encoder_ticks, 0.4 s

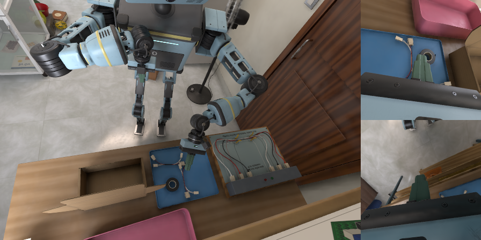R joints 117 22 -73 133 103 -102 112, 293 -63 246, 0 0 -100, 0 100 0, 0. L joints 107 41 -101 102 27 -51 -89, 652 174 108, 77 -14 -62, -2 -98 19, 0. Torso joints 415. Base. Camera 865 -6 860, -51 17 -84, 1 98 19
3383,2300,1217,3562,3221,891,3328,0,3265,2519,902,3203,2358,1465,1041,0,415,0,0,2048

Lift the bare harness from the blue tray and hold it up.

3383,2300,1217,3562,3221,891,3327,0,3294,2479,888,3150,2482,1420,986,22,415,0,0,2048
